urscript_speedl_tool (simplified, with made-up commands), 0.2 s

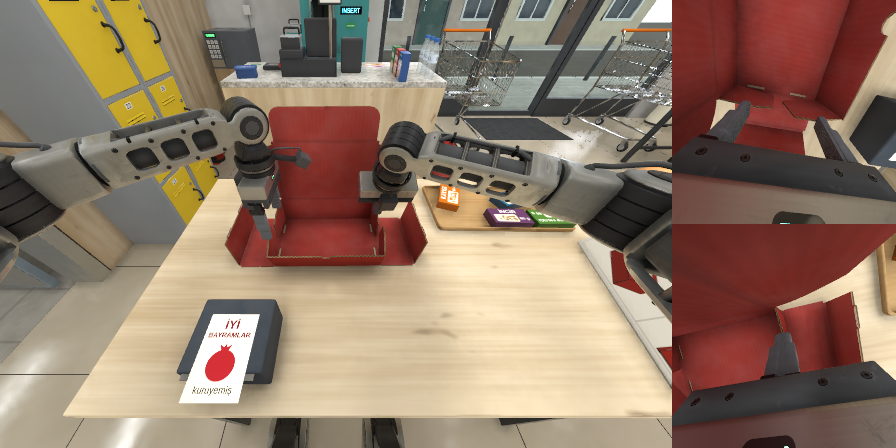R 100 357 410, -1 93 37, 100 1 1, 0. L -144 345 365, 0 100 -1, -2 -1 -100, 90. Base. Head 0 45. Camera 439, 0 71 71, 100 0 0

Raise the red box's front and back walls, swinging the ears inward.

right: speedl(in_tool([0.000, 0.000, 0.000, 0.00, 0.00, 0.00]), a=5)
right: rq_move(254)
left: speedl(in_tool([0.000, -0.017, 0.008, 0.00, 0.00, 0.00]), a=5)
left: rq_move(47)
set_base([0.000, 0.000, 0.00])
set_head([0.00, 0.00])
